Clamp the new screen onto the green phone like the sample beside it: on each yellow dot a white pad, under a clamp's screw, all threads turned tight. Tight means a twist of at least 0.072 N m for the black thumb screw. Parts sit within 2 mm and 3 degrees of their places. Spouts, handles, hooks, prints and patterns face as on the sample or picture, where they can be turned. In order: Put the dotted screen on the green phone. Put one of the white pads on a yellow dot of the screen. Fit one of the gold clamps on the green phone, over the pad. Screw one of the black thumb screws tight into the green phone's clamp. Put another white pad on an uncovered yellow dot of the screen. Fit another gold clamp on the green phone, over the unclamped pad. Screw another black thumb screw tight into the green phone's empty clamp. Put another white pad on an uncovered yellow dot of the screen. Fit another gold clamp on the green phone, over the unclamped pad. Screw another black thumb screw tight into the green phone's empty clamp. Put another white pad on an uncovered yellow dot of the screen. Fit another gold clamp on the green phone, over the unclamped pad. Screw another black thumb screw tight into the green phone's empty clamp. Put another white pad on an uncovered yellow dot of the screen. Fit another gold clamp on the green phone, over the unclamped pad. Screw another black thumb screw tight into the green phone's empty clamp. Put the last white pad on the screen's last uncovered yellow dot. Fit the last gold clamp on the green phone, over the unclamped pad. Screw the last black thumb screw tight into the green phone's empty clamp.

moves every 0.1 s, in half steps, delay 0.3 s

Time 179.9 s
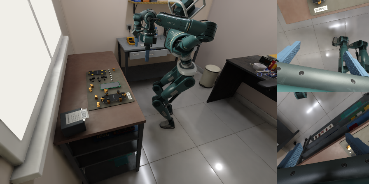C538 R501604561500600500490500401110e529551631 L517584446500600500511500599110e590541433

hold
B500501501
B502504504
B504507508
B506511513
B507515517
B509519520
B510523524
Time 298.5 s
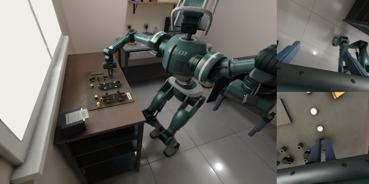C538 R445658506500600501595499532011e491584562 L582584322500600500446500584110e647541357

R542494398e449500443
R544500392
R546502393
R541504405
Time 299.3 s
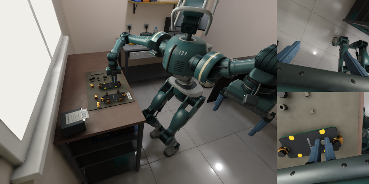C538 R459653472500600501595499532011e475585543 L582584322500600500446500584110e647541357

hold
R500500500
hold
R500502500
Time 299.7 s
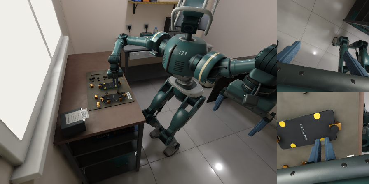C538 R462654464500600501595500532011e472587537 L582584322500600500446500584110e647541357

R500504500
R500506500
R500508500
R500508500
R500506500
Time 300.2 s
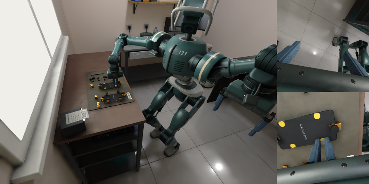C538 R462655464500600501595500532011e472587537 L582584322500600500446500584110e647541357

R500504500500500500506
hold
hold
hold
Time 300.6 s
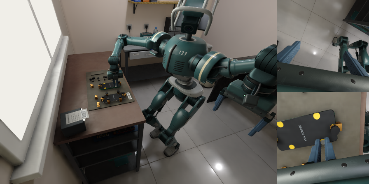C538 R462656464500600501595499532011e472587537 L582584322500600500446500584110e647541357

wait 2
R495488496
R489478488
R472470467500502500500
R456472446501504498509e477486445
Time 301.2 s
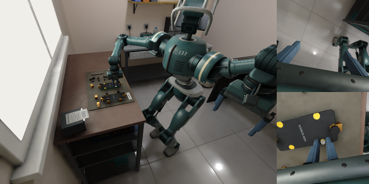C538 R462656464500600501595499532017e472587537 L582584322500600500446500584110e647541357

R438482427500506500500
R427494415500508500500
R422500408500508500500
R424500410500508500500
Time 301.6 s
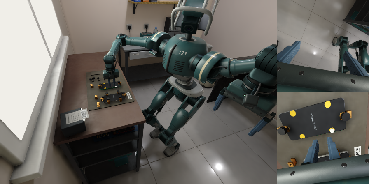C538 R454650456501600501595499530026e469585530 L582584322500600500446500584110e647541357

R434500420499506502500
R447500436499504502500
R464502458499504502500
R481502479
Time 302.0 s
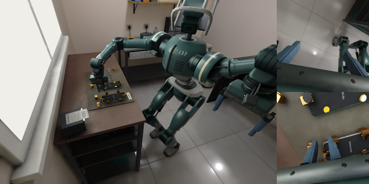C538 R438650438502600502597498525026e464586509 L582584322500600500446500584110e647541357

R492502494
hold
hold
R500500500
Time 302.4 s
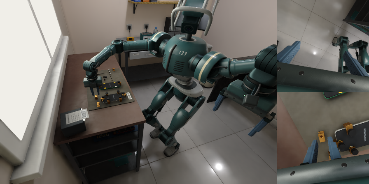C538 R431650430501600501597499523026e465587496 L582584322500600500446500584110e647541357

hold
R500506500
R500512500
R500518500
R500520500
R500518500
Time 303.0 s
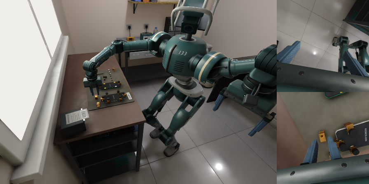C538 R431651430501600501597499523026e465587496 L582584322500600500446500584110e647541357

R498514499
R498508499
R500504500
hold
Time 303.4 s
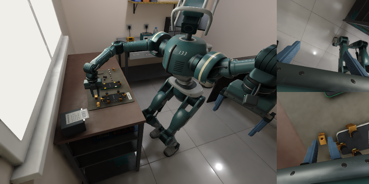C538 R431655430501600501597499523026e465589495 L582584322500600500446500584110e647541357

R500502500502500501484
hold
R500500500
hold
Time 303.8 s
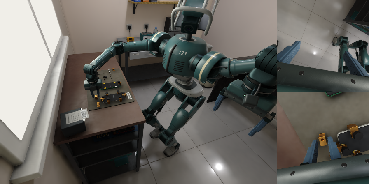C538 R431656430501600501597499523026e465589495 L582584322500600500446500584110e647541357

hold
R500498500498500499494
hold
R500500500
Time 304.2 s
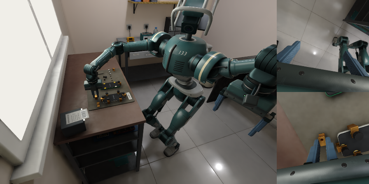C538 R431656430500600502597499523016e465589495 L582584322500600500446500584110e647541357

hold
R502500501
R505490504
R512478510502498501500
R529464524500496500500
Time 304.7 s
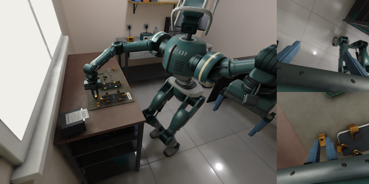C538 R431656430501600501597499523015e465589495 L582584322500600500446500584110e647541357

R548460542500494500500
R566470559500492500500e498478581
R580488570500488500500
R587504576501488498500
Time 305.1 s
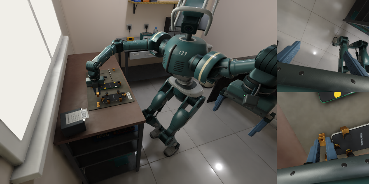C538 R435650434500600501597500525015e464587500 L582584322500600500446500584110e647541357

R586512575501488498500
R575524566501490498500
R559534551501492498500
R537530533501494498500
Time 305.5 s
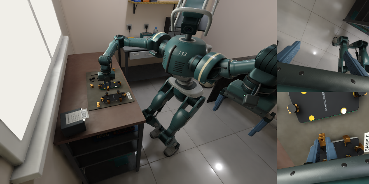C538 R452648448499600501595500532015e466584518 L582584322500600500446500584110e647541357

R519520518
R508508506
hold
hold
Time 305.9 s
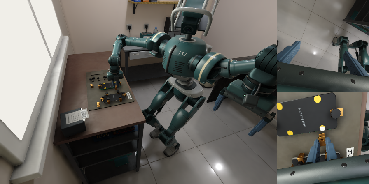C538 R463654457500600501593500537015e469587530 L582584322500600500446500584110e647541357

hold
R499504502
R497508503
R497508503
R497506503498500499500
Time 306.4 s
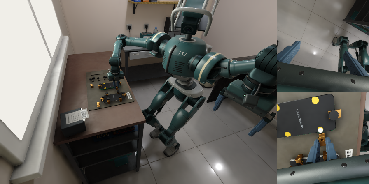C538 R464654457500600501593500537015e469587530 L582584322500600500446500584110e647541357

R499504504
R499502507
R497502510
R496502515
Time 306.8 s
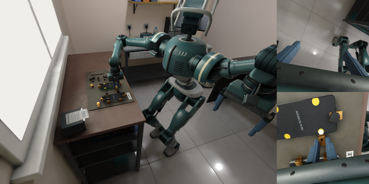C538 R464656458500600501593499537015e470588531 L582584322500600500446500584110e647541357

R495502516
R496500515
R497500510
R496500507
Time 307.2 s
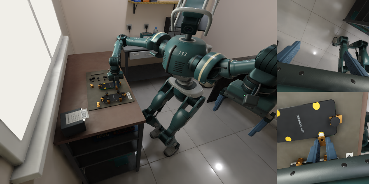C538 R463656460500600500593499537015e470587533 L582584322500600500446500584110e647541357

hold
R499500502500500500510
R500500500500500500507
hold
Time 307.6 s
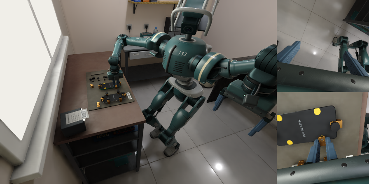C538 R462656462501600501593499537015e471587535 L582584322500600500446500584110e647541357

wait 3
R497486503500494500500
R495476506500482500500e502482507
R487474516500456500500
R480482525500432500500
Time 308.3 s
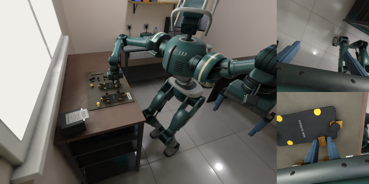C538 R462656462501600501593499537022e471587535 L582584322500600500446500584110e647541357

R471490536500410500500
R467496540500396500505
R466500542500390500500
R466500542500388500500
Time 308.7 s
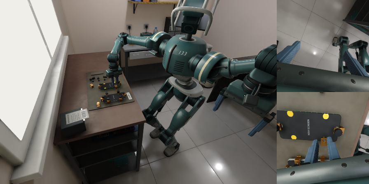C538 R460651466501600501578499563022e473584538 L582584322500600500446500584110e647541357

R467500540500388500500e514494524
R467500540499390502500e514492521
R466500542499388502500e515494523
R466500542500388500500e514496521
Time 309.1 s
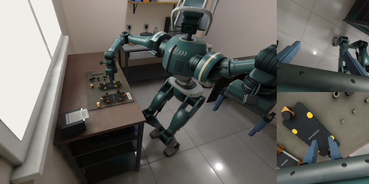C538 R453651474501600501511499599027e476584544 L582584322500600500446500584110e647541357

R466500542500388500500
R467500540500390500500
R467500540499390502500
R467502540499390502500
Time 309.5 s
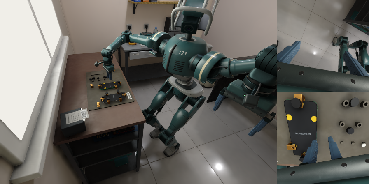C538 R446651483501600501436500577027e479583549 L582584322500600500446500584110e647541357

R470502537502400501500
R475502531502416501500
R484504520500444500500
R491504511500470500500
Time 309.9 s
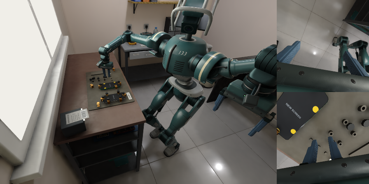C538 R439651492501600500400501507027e482583552 L582584322500600500446500584110e647541357

R497502503500488500500
R500500500500496500500
hold
hold
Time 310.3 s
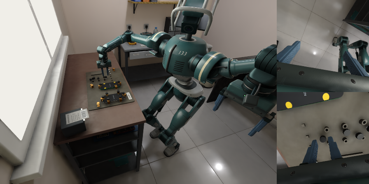C538 R436651497501600501407501464027e483584553 L582584322500600500446500584110e647541357

R500506500
R500512500
R500516500
R500518500
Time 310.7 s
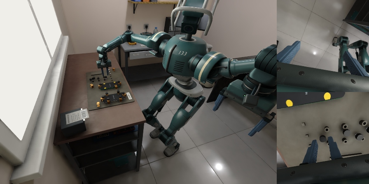C538 R436651497501600501407501462027e483584553 L582584322500600500446500584110e647541357

R502518501
R502514501
R500508500
R498504499
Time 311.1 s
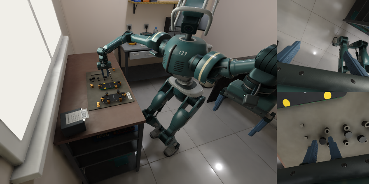C538 R436655497501600501407501463027e482584553 L582584322500600500446500584110e647541357

hold
hold
R500500500500500500481
hold
